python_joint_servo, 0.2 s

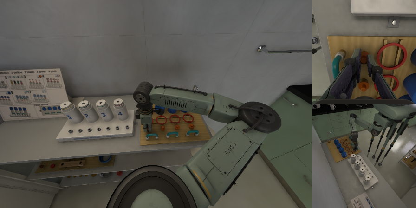R joints 67 97 -82 136 100 -90 -21, 558 12 45, 0 0 -100, 100 0 0, 12. Torso joints 615. Base. Head -5 45. Camera 237 -7 547, 71 -6 -71, -9 -100 0
arm.servo_j([1.161, 1.699, -1.439, 2.367, 1.754, -1.573, -0.359])
arm.gripper.move(0.012)
torso.move(0.615)
base.move(0.000, 0.000, 0.000)
head.move(-0.087, 0.784)

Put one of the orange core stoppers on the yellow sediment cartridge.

arm.gripper.move(0.000)
